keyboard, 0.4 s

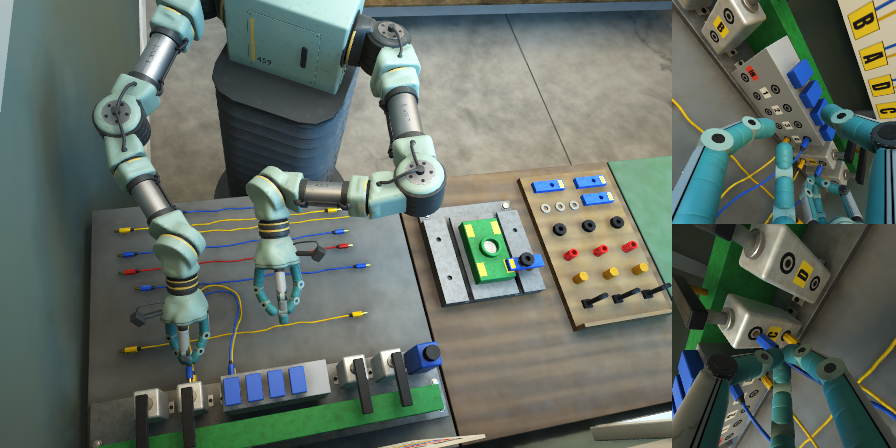R -161 1035 177, 7 68 -73, -7 74 67, 1, tips 0 -9 144, 8 2 149, -8 2 149. L 18 957 261, 14 56 -81, 9 -83 -56, 38, tips 0 47 147, 15 -9 147, -15 -9 147. Base. Camera 1134, 12 90 43, 99 -13 0

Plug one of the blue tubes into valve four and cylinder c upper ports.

R> x1 index 2 1 1 middle -2 1 1
